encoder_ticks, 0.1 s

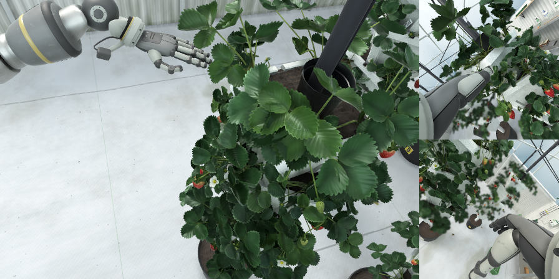R joints 147 40 -96 110 -82 89 -111, 494 -100 128, 0 0 -100, 100 0 0, 81, tips 13 -10 103, 18 89 104, 3 90 105, -11 90 102, -24 88 86. L joints -21 117 44 68 137 -56 -33, 624 450 136, 34 -16 -93, -84 39 -38, 37, tips 46 -76 57, 22 -122 80, 4 -128 85, -15 -122 82, -32 -104 71. Torso joints 258. Camera 504 -72 644, 23 52 -82, 95 -29 9
3719,2508,960,3295,1116,3055,782,81,13,-10,103,18,89,104,3,90,105,-11,90,102,-24,88,86,1812,3377,2547,2817,3609,1412,1674,37,46,-76,57,22,-122,80,4,-128,85,-15,-122,82,-32,-104,71,258

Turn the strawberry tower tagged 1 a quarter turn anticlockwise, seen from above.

3719,2507,960,3294,1116,3055,782,81,13,-10,103,18,89,104,3,90,105,-11,90,102,-24,88,86,1809,3379,2547,2815,3610,1414,1674,36,46,-76,58,22,-121,80,4,-128,85,-15,-121,82,-33,-104,71,258
